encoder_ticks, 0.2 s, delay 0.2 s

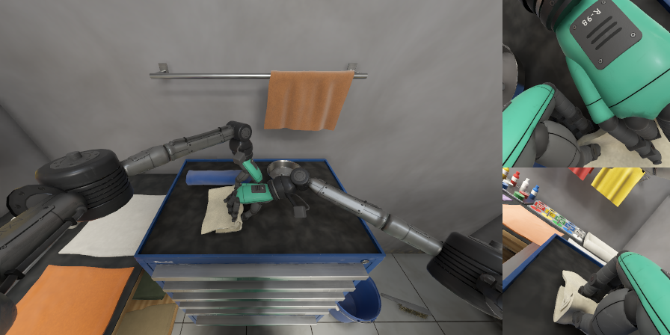R joints 50 37 -63 96 112 -51 -59, 410 46 152, -9 46 -88, -1 88 47, 5, tips 14 30 124, 22 49 125, 3 52 126, -13 48 122, -27 88 110. L joints 83 14 -86 63 91 -83 -40, 511 33 152, -8 46 -88, 1 89 46, 4, tips 14 -30 125, 19 -49 125, 5 -49 125, -13 -47 121, -28 -88 110. Torso joints 361. Base. Head 0 36. Camera 100 0 580, 79 0 -61, 0 -100 0
2617,2464,1330,3137,3327,1472,1372,5,14,30,124,22,49,125,3,52,126,-13,48,122,-27,88,110,2988,2211,1069,2770,3079,1103,1598,4,14,-30,125,19,-49,125,5,-49,125,-13,-47,121,-28,-88,110,361,0,0,2048,2047,2458

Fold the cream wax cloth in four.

2600,2478,1340,3132,3339,1463,1344,0,18,56,115,19,35,119,4,43,122,-12,47,122,-27,89,110,2979,2181,1066,2743,3071,1112,1599,0,18,-58,114,20,-33,119,5,-41,121,-13,-48,121,-28,-89,110,361,0,0,2048,2046,2458
